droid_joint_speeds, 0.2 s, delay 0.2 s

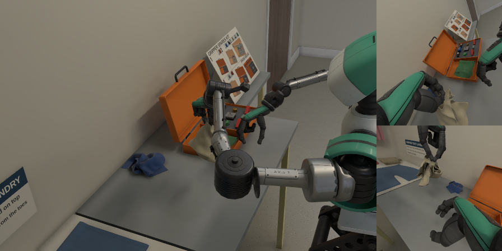R joints 66 84 -70 126 93 -37 26, 427 -173 959, -13 47 -87, 94 33 4, 41, tips 15 19 125, 24 75 126, 6 75 125, -10 40 66, -21 39 59. L joints 99 28 -78 94 76 -64 25, 540 -47 1085, 6 -6 -100, -72 69 -9, 0, tips 16 -44 122, 23 -53 124, 6 -56 124, -10 -43 56, -22 -42 51. Torso joints 258. Base. Camera 23 1115 1838, 39 -76 -51, -90 -42 -6

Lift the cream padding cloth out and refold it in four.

[-0.10, -0.10, 0.01, -0.14, 0.32, 0.28, 0.14, 0.61, -0.001, 0.015, 0.000, 0.000, -0.020, 0.000, 0.000, -0.015, 0.000, 0.000, 0.000, 0.000, 0.000, 0.000, 0.000, 0.02, 0.04, -0.02, 0.05, -0.11, -0.07, 0.22, 1.00, 0.000, 0.000, 0.000, 0.000, 0.000, 0.000, 0.000, 0.000, 0.000, 0.000, 0.000, 0.000, 0.000, 0.000, 0.000, 0.000, 0.000, 0.000, 0.00]
